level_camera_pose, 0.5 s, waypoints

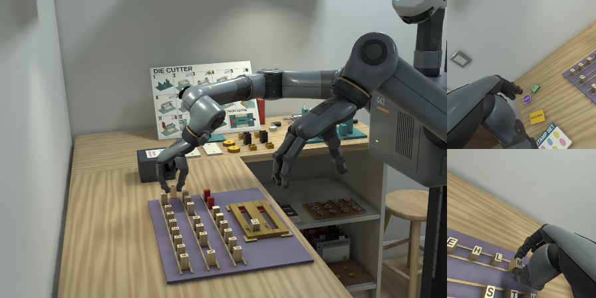R -157 546 1373, 0 100 -1, -100 0 8, 4, tips 16 31 123, 25 60 125, 6 44 67, -13 41 60. L 140 339 901, 0 100 0, 97 0 26, 96, tips 17 13 122, 29 -106 123, 6 -107 125, -18 -107 121. Camera 1449, -1 31 95, 100 4 0
R461637593500600499400500508004t500500500i500500500m500500500r500500500 L535585475500600500597500526096t500500500i500500500m500500500r500500500

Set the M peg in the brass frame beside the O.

R502636570499600499400499508000t501505498i500495498
